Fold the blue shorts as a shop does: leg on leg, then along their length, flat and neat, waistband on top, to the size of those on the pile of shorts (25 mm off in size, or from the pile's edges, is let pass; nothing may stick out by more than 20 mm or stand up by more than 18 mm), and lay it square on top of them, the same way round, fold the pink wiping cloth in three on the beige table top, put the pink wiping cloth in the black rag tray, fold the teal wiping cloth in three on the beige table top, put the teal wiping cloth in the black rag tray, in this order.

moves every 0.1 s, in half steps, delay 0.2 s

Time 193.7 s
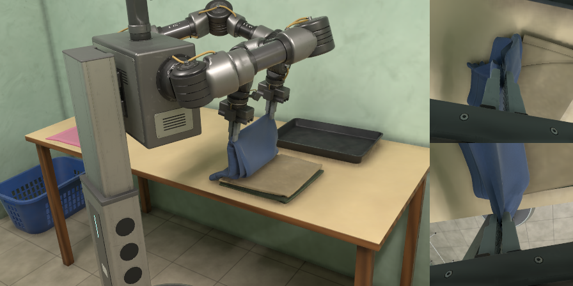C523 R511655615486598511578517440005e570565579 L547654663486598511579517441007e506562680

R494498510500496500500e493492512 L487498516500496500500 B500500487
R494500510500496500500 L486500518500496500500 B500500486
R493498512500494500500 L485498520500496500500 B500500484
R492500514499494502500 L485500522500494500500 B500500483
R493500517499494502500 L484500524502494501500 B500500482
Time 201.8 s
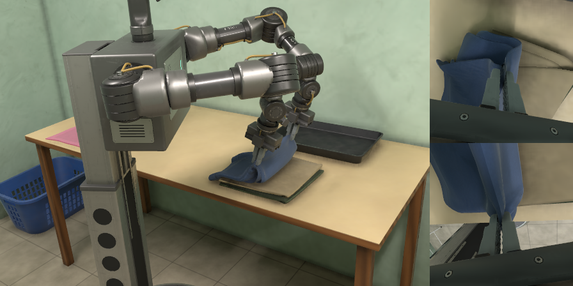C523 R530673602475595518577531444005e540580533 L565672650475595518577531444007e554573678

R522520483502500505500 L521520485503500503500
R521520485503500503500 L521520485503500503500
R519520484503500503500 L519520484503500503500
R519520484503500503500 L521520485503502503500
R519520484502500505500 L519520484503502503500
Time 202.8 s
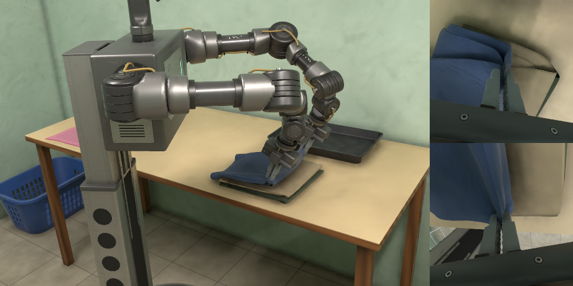C523 R541683594467592523574540446005e540588528 L576683642468592523574539446007e559584657

R516514487 L515512489
R515512489 L515512489
R513508490 L515510491
R513508490 L513508490
R511508489 L512506492
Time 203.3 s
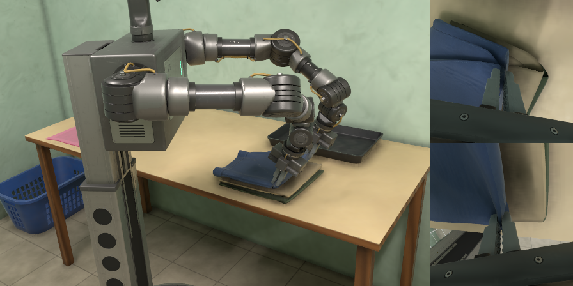C523 R545686591467591524574541447005e540590527 L580686639467591524574540446007e559588649

R510508491 L512506492
R509506493 L511506494
R507506492 L509504495
L506504496
hold
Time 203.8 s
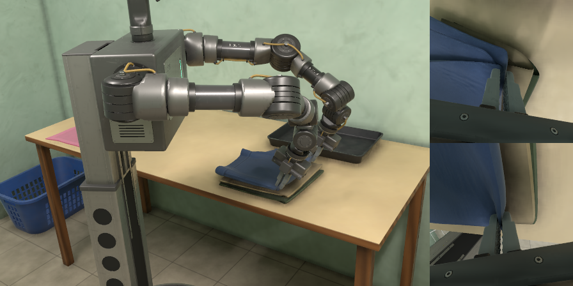C523 R547688589467591524574541447005e540591527 L582688638467591524574540446007e559590644

hold
hold
R503500497497500501507 L503498499500500500506
R504496495497500501490 L504494500500500500490
R505494493496500498500 L505492498
R505492493 L505492498
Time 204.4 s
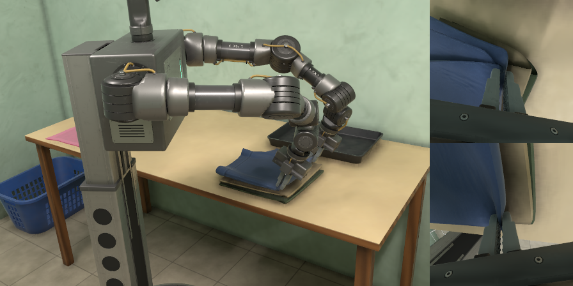C523 R548688589466591524574541447006e540591527 L583688637467591524574541446007e559590643

R505494493 L504494495
R505496493 L506496496
R506500492 L507500494
R506500492 L507500494
R506500490 L507500492
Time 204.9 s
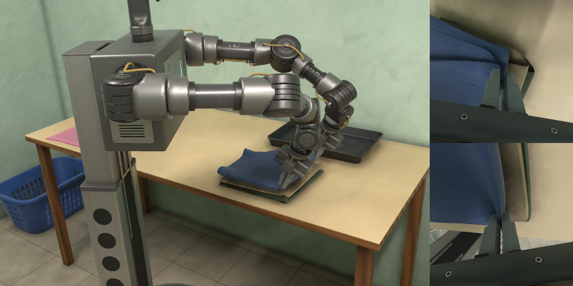C523 R549686588467592523574540446005e540590527 L584686636467591524574540446007e558590641

R506500490 L507500492
R506502492 L507500494
R504502495 L504500495
L503500497
R501500498
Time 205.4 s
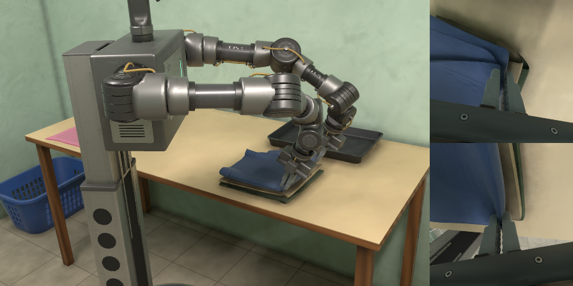C523 R551687586467592523574540446005e540590526 L586686634467591524574541446007e558592637

hold
hold
R499500497500502500510 L503500499500500500510
R502500496500502500514 L503500499500500500512
R504500495499500497500 L503500497498500499500
R505500498499498497506 L504500495497500497513
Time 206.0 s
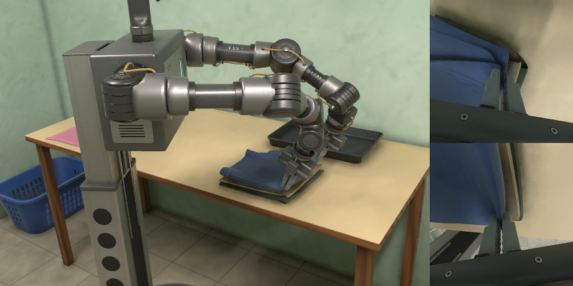C523 R551687586468592523574540446018e540590525 L586687634467591524574541446007e558592636

R505500498497500497500 L506500496497500497500
R506500496497500497504 L507500494498500495504
R507500492498500495500 L507500494498500495500
R507500492496500494503 L509498493496500494503
R509500493494500493500 L510500491494500493500
